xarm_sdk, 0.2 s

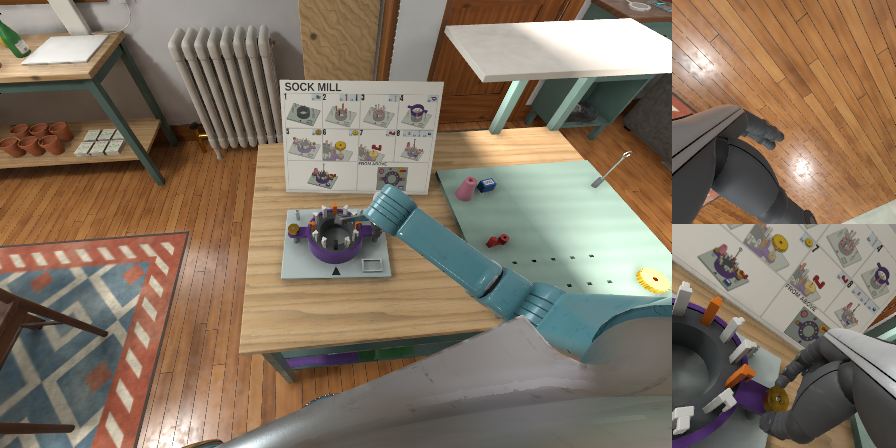R 461 -266 853, 1 0 -100, 83 -56 1, 17, tips 14 24 125, 18 69 125, 6 45 70. L -259 381 640, -95 20 -25, -27 -9 96, 96, tips 15 12 123, 21 -106 124, 4 -106 125. Base. Head -21 54. Camera 114 -26 1426, 55 -21 -81, -36 -93 0
right.set_servo_cartesian([460.8, -266.0, 853.1, 179.7, -0.2, 55.8])
right.set_gripper_position(153)
right.move_thumb(13.6, 24.4, 124.5)
right.move_index(17.6, 68.7, 125.4)
right.move_middle(6.4, 44.7, 70.0)
left.set_servo_cartesian([-258.6, 381.1, 640.3, 104.4, 8.1, -100.1])
left.set_gripper_position(850)
left.move_thumb(15.2, 12.0, 123.1)
left.move_index(21.2, -105.7, 124.2)
left.move_middle(4.1, -106.2, 125.3)
base.move(0.0, 0.0, 0.0)
head.move(-20.9, 54.0)

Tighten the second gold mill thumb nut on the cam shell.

right.set_servo_cartesian([460.8, -266.1, 852.9, 179.7, -0.2, 55.7])
right.set_gripper_position(72)
right.move_thumb(-2.4, 32.4, 124.5)
right.move_index(32.6, 61.7, 125.4)
right.move_middle(6.3, 44.7, 70.1)
base.move(-0.1, -0.2, 0.0)
